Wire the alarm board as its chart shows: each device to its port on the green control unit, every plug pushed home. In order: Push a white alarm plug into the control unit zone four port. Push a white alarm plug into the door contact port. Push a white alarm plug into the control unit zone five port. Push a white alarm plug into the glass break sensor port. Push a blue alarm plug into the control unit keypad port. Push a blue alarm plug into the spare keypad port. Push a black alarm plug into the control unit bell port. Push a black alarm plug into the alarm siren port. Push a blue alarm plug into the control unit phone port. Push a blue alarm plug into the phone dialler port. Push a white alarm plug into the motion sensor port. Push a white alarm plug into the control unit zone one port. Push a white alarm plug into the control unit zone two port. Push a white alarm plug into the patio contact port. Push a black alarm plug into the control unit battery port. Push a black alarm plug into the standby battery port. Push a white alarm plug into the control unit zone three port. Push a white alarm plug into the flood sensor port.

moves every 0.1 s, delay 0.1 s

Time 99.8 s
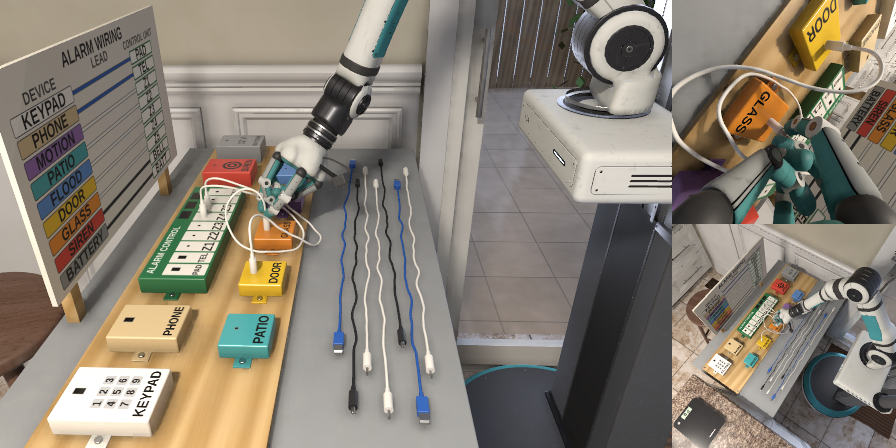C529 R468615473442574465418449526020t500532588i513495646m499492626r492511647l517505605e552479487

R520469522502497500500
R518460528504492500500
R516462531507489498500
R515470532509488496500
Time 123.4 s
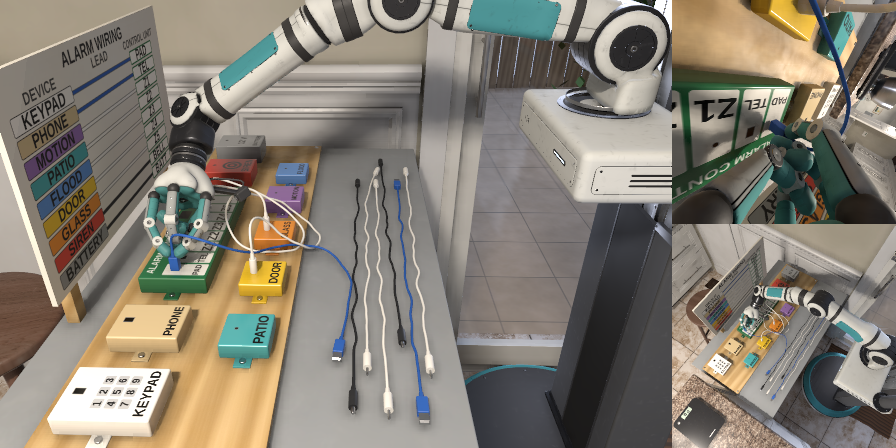C529 R433617440495563423439437452018t500532589i512500645m497492626r497511644l517505604e525527483

Ri481501488r507483488
R503508500i482502488r508483488
R502504500
R502500499
R502496499
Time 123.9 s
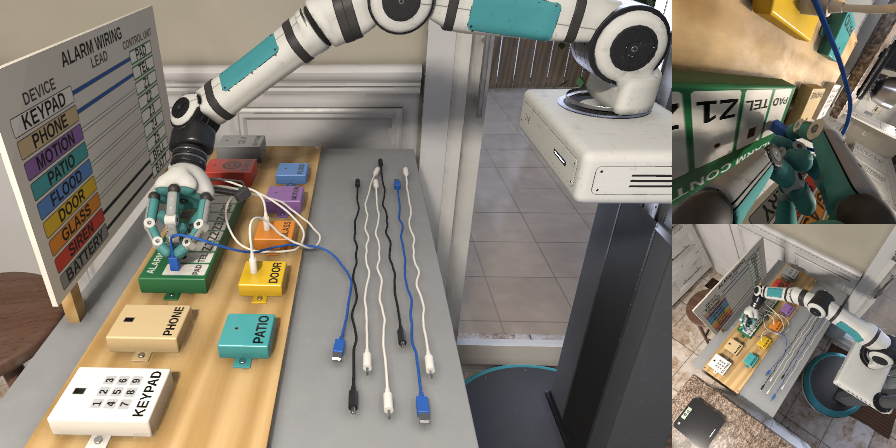C529 R433617440495563423439437452018t500532588i512500645m497492626r497511644l517505605e525527483

R502495499
R501496500
Ri485507489r511488489
R502498502i486508489r512489489
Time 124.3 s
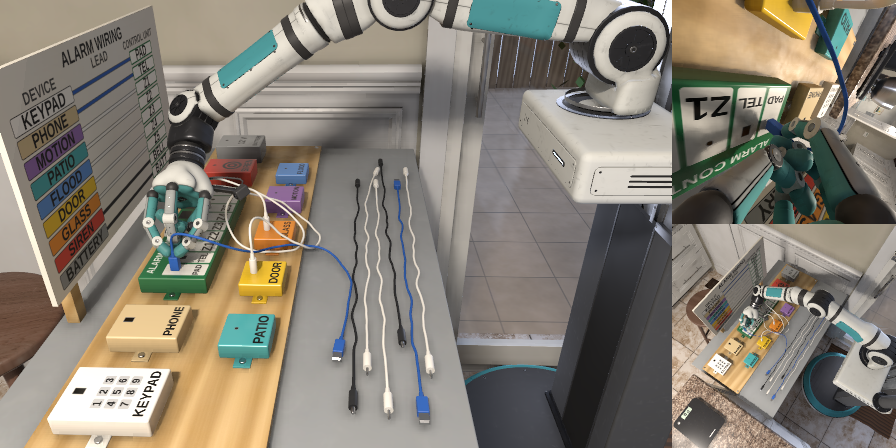C529 R433615439495564423438438452017t500532588i509496644m497492626r494506644l517505605e525525483

hold
hold
Ri502500498r499502498
Ri508497500r495507500
